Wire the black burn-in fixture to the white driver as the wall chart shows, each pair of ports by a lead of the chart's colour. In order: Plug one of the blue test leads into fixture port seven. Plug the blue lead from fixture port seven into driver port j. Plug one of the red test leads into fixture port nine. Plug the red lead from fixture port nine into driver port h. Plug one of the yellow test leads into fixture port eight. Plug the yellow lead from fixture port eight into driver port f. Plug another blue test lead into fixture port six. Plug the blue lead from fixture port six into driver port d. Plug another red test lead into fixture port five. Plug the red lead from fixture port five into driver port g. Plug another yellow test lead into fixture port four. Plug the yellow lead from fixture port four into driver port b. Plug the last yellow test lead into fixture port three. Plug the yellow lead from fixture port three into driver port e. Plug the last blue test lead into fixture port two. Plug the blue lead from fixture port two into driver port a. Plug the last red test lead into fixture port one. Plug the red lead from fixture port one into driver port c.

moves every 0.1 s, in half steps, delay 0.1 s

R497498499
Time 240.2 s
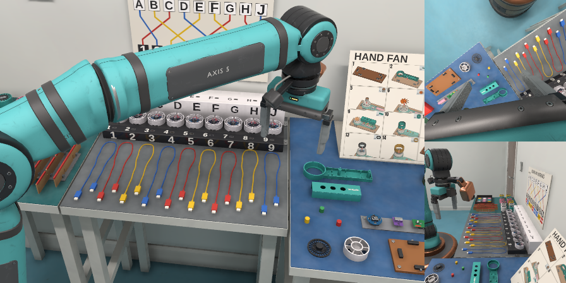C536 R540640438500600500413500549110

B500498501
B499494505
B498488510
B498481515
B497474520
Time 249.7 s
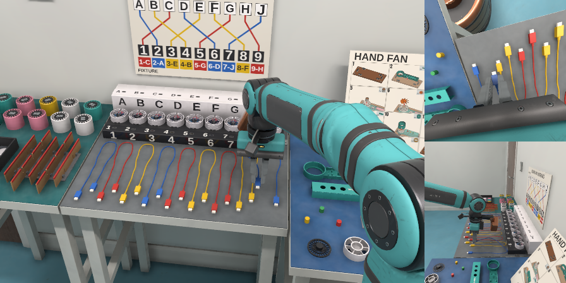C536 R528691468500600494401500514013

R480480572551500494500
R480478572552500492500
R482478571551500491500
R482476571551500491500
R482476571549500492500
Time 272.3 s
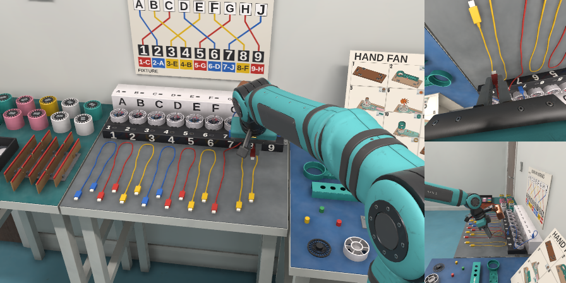C536 R527685491506590542401500514013

R539476553549500492500
R541480552549500492500
R540488555547500491500
R539500556545500492500
R533510555539498494500
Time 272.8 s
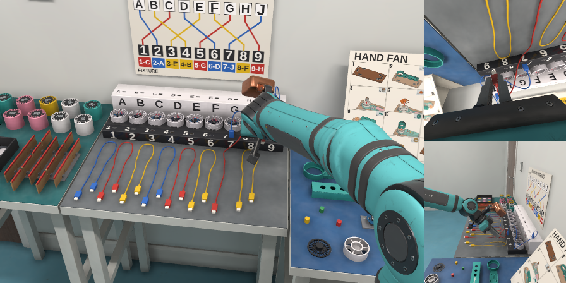C536 R535681502510571569401500515013

R531518552533498496500
R528520546528498496500
R527520542526500495500
R521518536522500498500
R513510525515500497500
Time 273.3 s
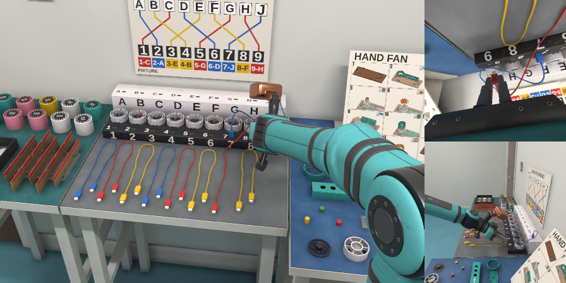C536 R541685513512554584401500514013

hold
hold
hold
hold
R502504499
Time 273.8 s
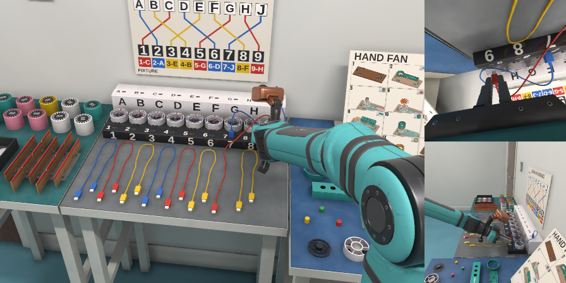C536 R542686516512548587401500514013

R502512499
R502518499
R502518499502500499500
R501516497
R501514497
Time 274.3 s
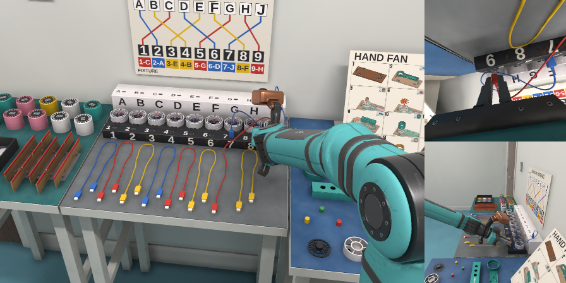C536 R543689516512548587401500514013

R501514497
R501518497
R499524498
R499530498
R499532498
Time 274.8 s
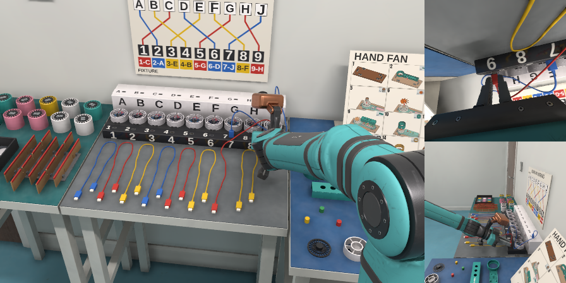C536 R543691516513546588401500514013

hold
hold
hold
hold
R502508499
R502496499
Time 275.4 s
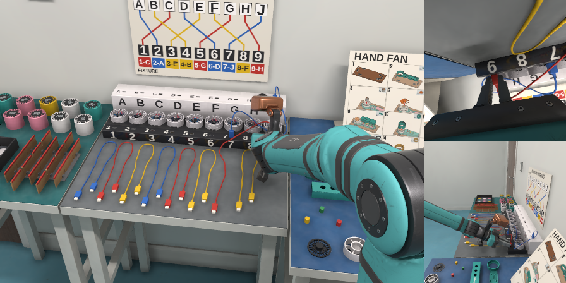C536 R543692516513545589401500514013

R502494499
hold
hold
hold
hold
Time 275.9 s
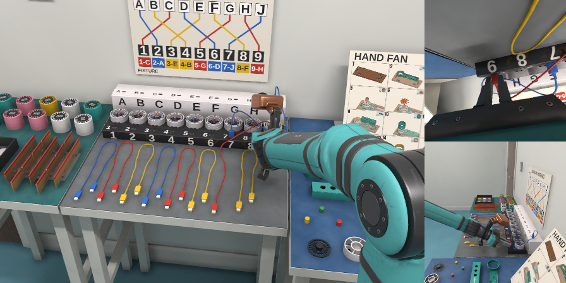C536 R543692516512548587401500514013

R500494500500500500511
hold
hold
hold
R500496488498500501500
R497490473489500502500
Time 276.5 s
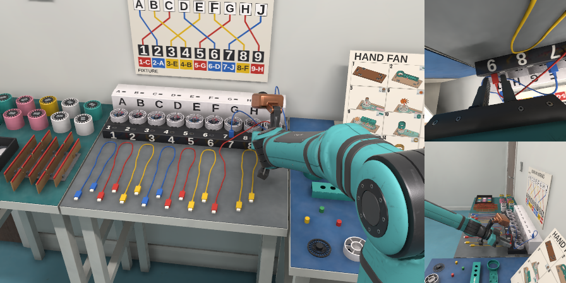C536 R543692516512548587401500514024

R493486457483500504500
R487484451476500504500
R482488450474500505500
R477492453472500504500
R470494450468500506500
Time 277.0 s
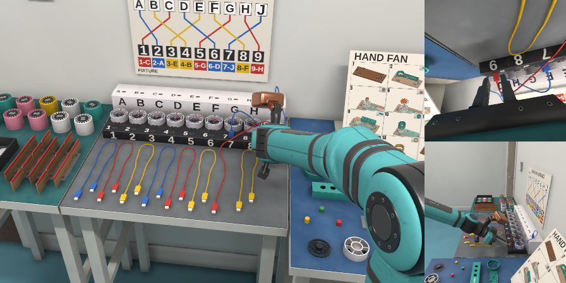C536 R542690510512557581401500514024

R463496446461500506500
R454498439455498508500
R447498437451498508500
R445498433449498509500
R443498434447500510500
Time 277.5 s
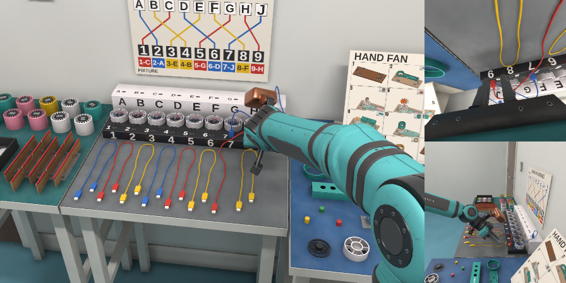C536 R535690500510576565401501514024

R445496433447500510500
R447494432449500509500
R447494432449500509500
R448494431449500509500
R448492434449500509500
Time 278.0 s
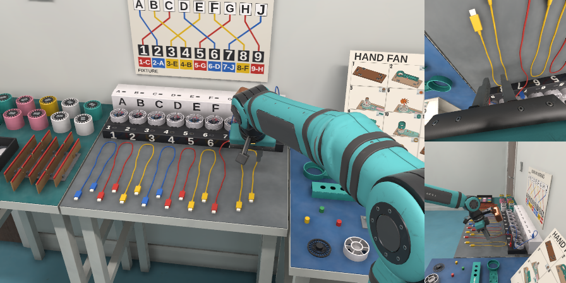C536 R525689487505593535401500514024

R449492433449500509500
R449490433449500509500
R448490431448500508500
R449490433448500508500
R449488433448500508500
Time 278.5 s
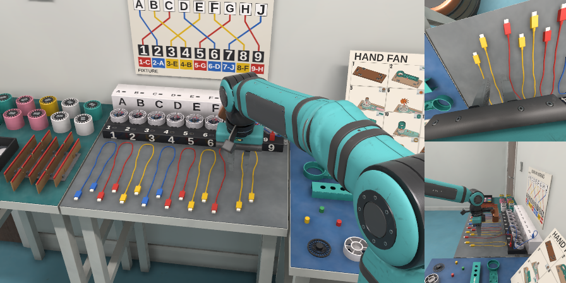C536 R515688474500600503401499513024

R451486434449502506500
R449486433449502506500
R452494436449502506500
R455508438452500507500
R467528452463500505500
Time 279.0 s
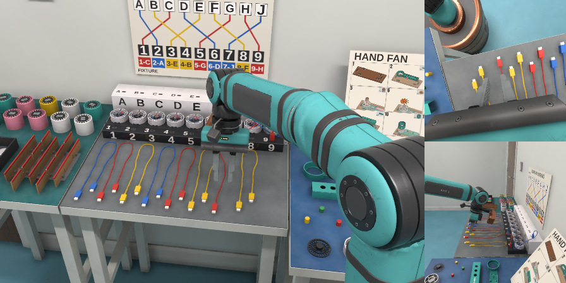C536 R505686461496595469401500514024

R479544471476500504500
R490546485
R497534492
hold
hold
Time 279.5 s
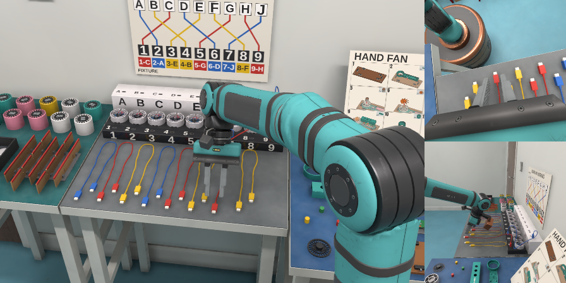C536 R500693455494588453401500513024

hold
hold
hold
R500516500
R500532500500502500500
R500544500
